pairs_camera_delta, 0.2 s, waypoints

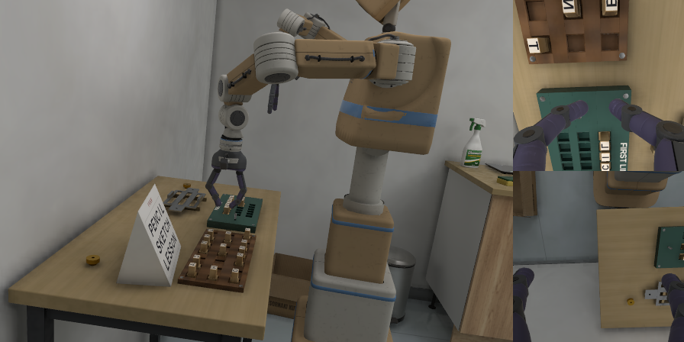R 58 -228 1574, -11 97 23, -16 21 -96, 126, tips 0 -74 146, 0 74 147. L -84 85 1180, -10 97 23, -99 -12 6, 20, tips 0 19 146, 0 -18 147. Base. Camera 443, 11 -97 -23

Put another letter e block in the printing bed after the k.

R: position x=+0 y=+0 z=-1 | L: position x=-17 y=+15 z=-61 rotation rx=-0.1 ry=-0.1 rz=+0.0 grip=+1 thumb thumb_x=+0 thumb_y=+0 thumb_z=+0 index index_x=+0 index_y=+0 index_z=+0 | base forward=+0 left=+0 turn_left=+0.0
